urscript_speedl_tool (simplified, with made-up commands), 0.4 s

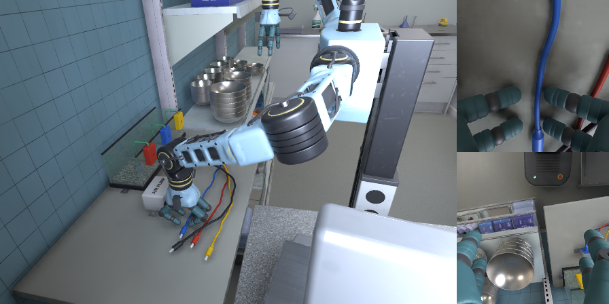R 142 220 1110, 0 100 0, -36 0 -93, 112, tips 19 -66 131, 19 66 131, -19 66 131, -19 -66 131. L -139 563 573, 0 100 0, 98 0 -21, 20, tips 19 18 109, 19 -18 109, -19 -18 109, -19 18 109. Base. Camera 1465, -2 51 86, 100 5 0

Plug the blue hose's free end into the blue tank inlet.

right: speedl(in_tool([-0.001, 0.001, 0.000, 0.00, 0.00, 0.00]), a=5)
right: rq_move(0)
right: set_thumb([0.000, 0.000, 0.000])
right: set_index([0.000, 0.000, 0.000])
right: set_middle([0.000, 0.000, 0.000])
right: set_ring([0.000, 0.000, 0.000])
left: speedl(in_tool([-0.022, -0.002, -0.002, 0.00, 0.00, 0.00]), a=5)
left: rq_move(207)
left: set_thumb([0.000, 0.000, 0.000])
left: set_index([0.000, 0.000, 0.000])
left: set_middle([0.000, 0.000, 0.000])
left: set_ring([0.000, 0.000, 0.000])
set_base([0.000, 0.000, 0.000])
